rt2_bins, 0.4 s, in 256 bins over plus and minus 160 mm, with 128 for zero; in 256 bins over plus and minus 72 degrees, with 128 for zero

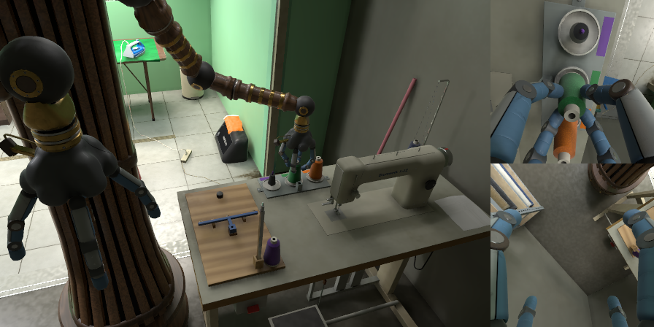R 678 -2 553, 0 0 -100, 0 100 0, 195, tips 0 -110 179, 109 0 179, 0 109 179, -109 0 179. L 178 803 99, 0 0 -100, -73 -69 0, 42, tips 0 31 179, 32 -1 179, 0 -31 179, -30 0 180. Base. Camera 1165 37 1010, -71 37 -60, 45 89 3

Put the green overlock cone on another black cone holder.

0 128 128 128 128 128 128 0 128 128 128 128 128 128 128 128 128 128 128 128 131 123 152 128 128 128 187 128 133 128 133 128 128 128 123 128 121 128 128 128 128 128
